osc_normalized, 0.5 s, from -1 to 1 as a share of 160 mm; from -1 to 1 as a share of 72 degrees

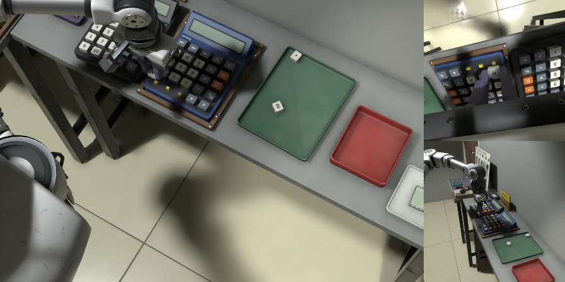R 588 55 78, 0 0 -100, -10 100 0, 19. Camera 162 -487 1278, 28 28 -92, 59 -81 -6

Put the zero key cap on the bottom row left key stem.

[0.000, -0.002, -0.172, 0.000, 0.001, -0.007, 1.00]
